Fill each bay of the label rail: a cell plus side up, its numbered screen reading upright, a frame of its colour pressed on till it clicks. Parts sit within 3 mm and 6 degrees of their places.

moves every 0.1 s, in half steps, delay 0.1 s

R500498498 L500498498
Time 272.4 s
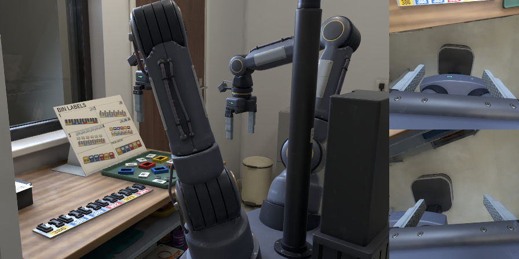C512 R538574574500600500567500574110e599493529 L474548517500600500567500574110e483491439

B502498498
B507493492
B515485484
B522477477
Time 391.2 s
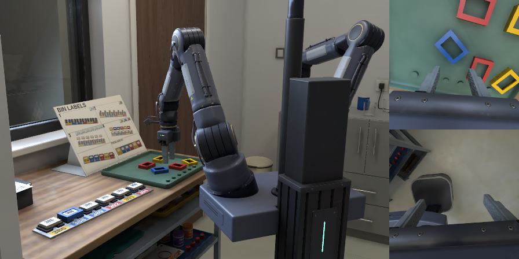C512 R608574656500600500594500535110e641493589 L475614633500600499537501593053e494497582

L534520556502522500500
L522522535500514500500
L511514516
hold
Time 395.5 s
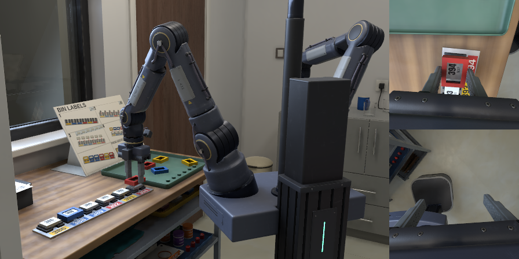C512 R608574656500600500594500535110e641493589 L447617581500600500583500445045e481495549

hold
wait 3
L502500500
hold
hold
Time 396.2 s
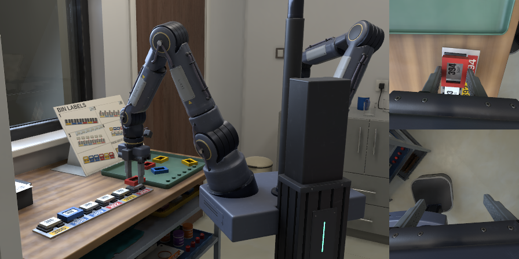C512 R608574656500600500594500535110e641493589 L447617581500600500583500445045e481495549

hold
L499508496
L499518496
L499520496
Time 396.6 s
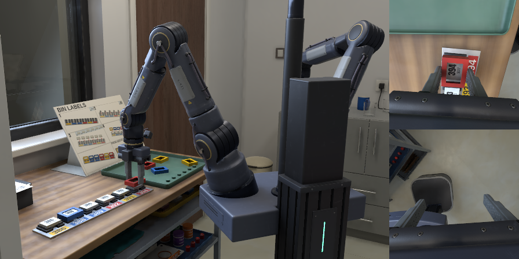C512 R608574656500600500594500535110e641493589 L447619581500600500583500444045e480495550

L500514498
L500508498
hold
hold
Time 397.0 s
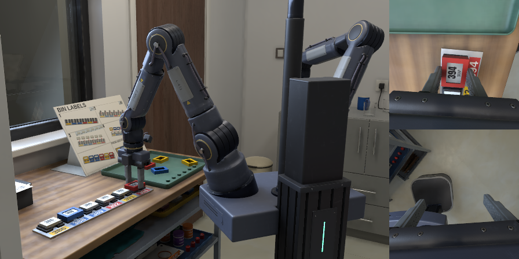C512 R608574656500600500594500535110e641493589 L447622580500600500583500445045e478497553

hold
L500504498
L500510498
L502514498
L502518498
L502520498
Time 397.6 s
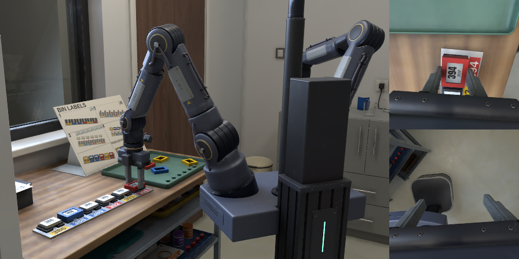C512 R608574656500600500594500535110e641493589 L447622580500600500583500445045e478497553

hold
hold
L500508498
L500502498500500500510
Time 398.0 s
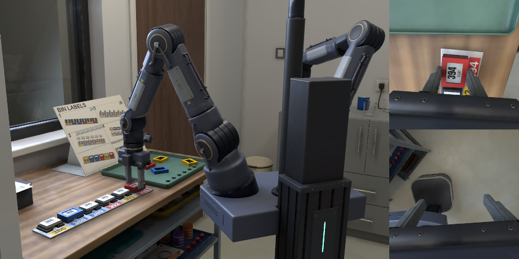C512 R608574656500600500594500535110e641493589 L447622580500600500583500444045e477497553

L500500498500500500508
hold
hold
hold
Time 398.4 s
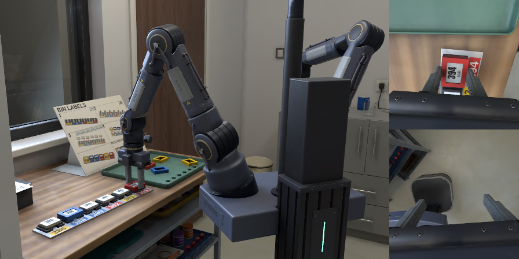C512 R608574656500600500594500535110e641493589 L447622580500600500583500444050e478497553

hold
L502494500
L502480500
L502466502500502500500
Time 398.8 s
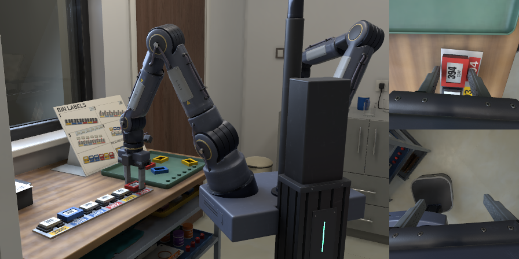C512 R608574656500600500594500535110e641493589 L447621580500600500583500444053e478497553

L507462518500506500500
L515468540500512500500
L522482565500520500500
L528494585500528500500
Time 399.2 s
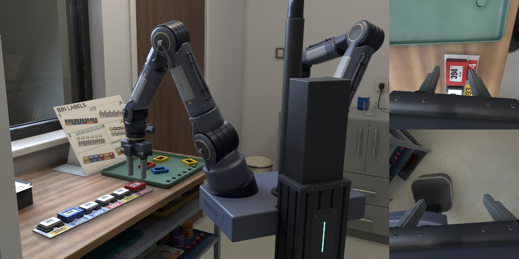C512 R608574656500600500594500535110e641493589 L449614587500600500579500439053e482495549

L532498598500530500500
L535500603500532500500
L536500605500532498500
L535500601502532498500e495516566
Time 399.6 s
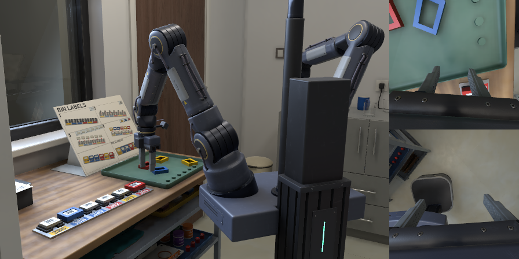C512 R608574656500600500594500535110e641493589 L456614608500600499563499422053e479497559

L532506594502530500500
L527512581502526500500
L521520559502518500500
L513522539500512500500
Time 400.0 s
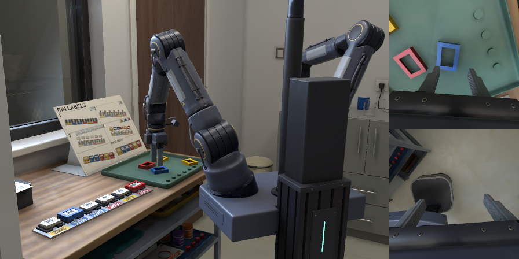C512 R608574656500600500594500535110e641493589 L463616628500600500545500411053e478501574

L507514518
L501504504502502500500
hold
hold
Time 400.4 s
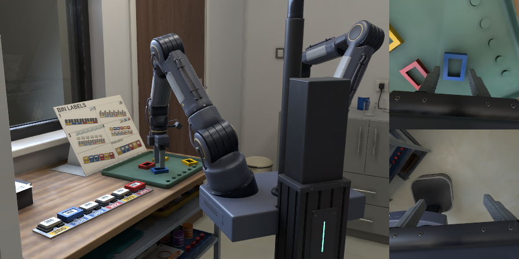C512 R608574656500600500594500535110e641493589 L464619632500600500541500409053e477503579

hold
hold
L499498496
hold
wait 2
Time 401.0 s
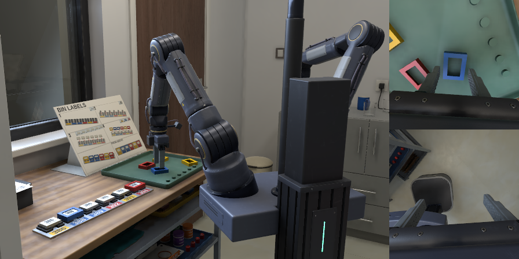C512 R608574656500600500594500535110e641493589 L464619632500600500541500409053e477503579

L502518498
L502534498
L500530498
L500516498500500500481
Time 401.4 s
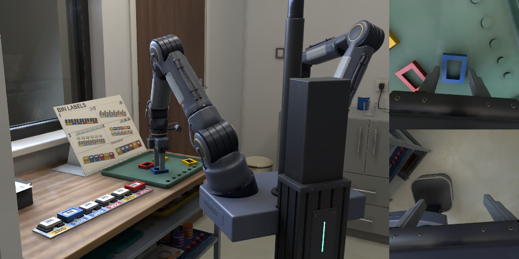C512 R608574656500600500594500535110e641493589 L464622632500600500542500409053e476505581

hold
hold
hold
hold
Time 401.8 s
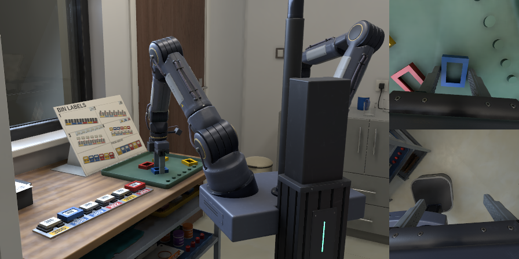C512 R608574656500600500594500535110e641493589 L464625631500600500542500409049e476506583

hold
L500496498
L500476498
L499454496
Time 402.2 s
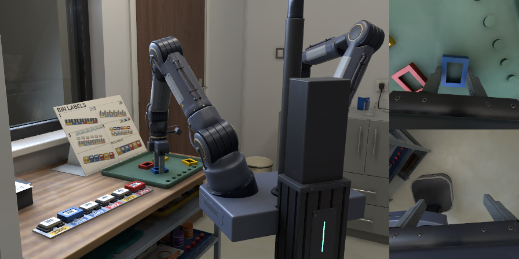C512 R608574656500600500594500535110e641493589 L464624631500600500542500409045e476506582

L492448480500496500500
L482458458500492500500
L469474433500488500500
L460490415500486500500
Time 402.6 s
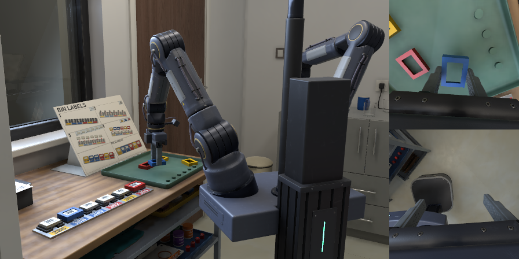C512 R608574656500600500594500535110e641493589 L461614625500600500545500411045e478501574

L454498401500484500500
L453500397500484500500
L453498397498484500500
L452498395498482500500
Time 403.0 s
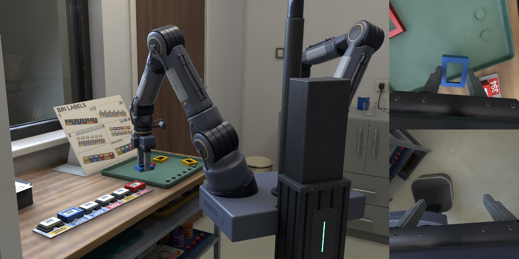C512 R608574656500600500594500535110e641493589 L451614604500600500555500417045e478498560

L452498395500482500500
L452500395500484500500
L452500395500484500500
L450498394500482502500
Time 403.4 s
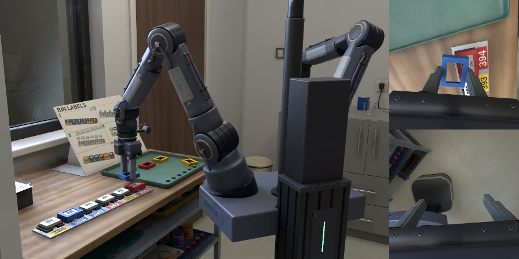C512 R608574656500600500594500535110e641493589 L440614582501600500566500425045e479496550

L453498397498482502500
L453498397498482500500
L452498393500484500500
L453500397500484500500
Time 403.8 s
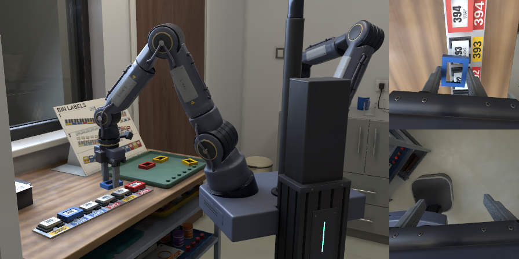C512 R608574656500600500594500535110e641493589 L429614559500600500575500434045e479496546

L456502406500484502500
L460504415500486502500
L472512437498490500500
L483520460498494500500
